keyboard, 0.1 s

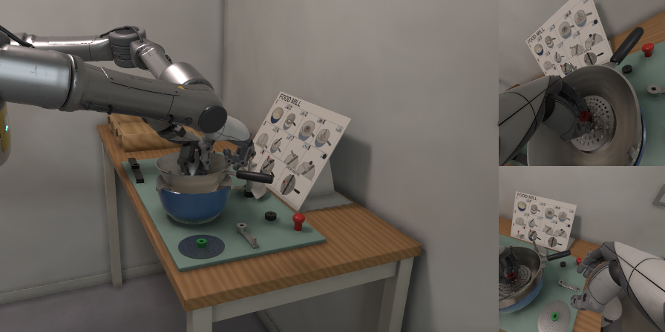R -46 322 912, -17 90 39, 92 0 40, 45, tips 14 20 134, 26 81 135, 7 81 136, -11 43 71. L -131 441 1129, 0 100 1, -66 1 -75, 15, tips 16 -34 134, 26 -67 135, 6 -65 135, -11 -47 60. Base. Camera 560, 1 34 94, 100 -4 0

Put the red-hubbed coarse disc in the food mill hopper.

L> a1 s1 x15
